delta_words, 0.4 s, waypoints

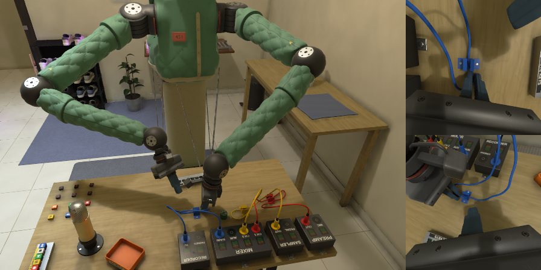R -86 728 717, 40 81 -42, -73 0 -68, 0. L 9 800 696, -19 98 0, 0 0 100, 7. Base. Camera 817, 0 56 83, 100 -1 0

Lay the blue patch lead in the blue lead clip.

R right 0 L left 1 tipaway 0 open 10 B500500500
